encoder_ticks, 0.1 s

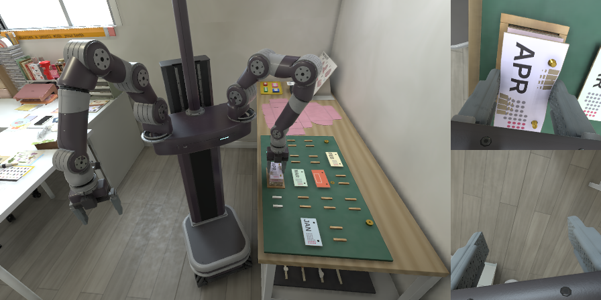R joints 38 20 21 107 0 32 -38, 341 -411 1034, 0 0 -100, 0 100 0, 94. L joints 39 35 44 124 1 -23 -65, 200 304 866, 0 1 -100, 42 91 0, 58. Torso joints 802. Base. Camera 931 -165 1621, -77 23 -59, 33 94 -5
2485,2279,2291,3264,2048,2407,1611,94,2497,2445,2549,3458,2054,1785,1309,58,802,0,0,2048

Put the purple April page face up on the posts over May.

2485,2279,2291,3263,2048,2407,1612,94,2497,2460,2557,3444,2054,1776,1309,58,802,0,0,2048
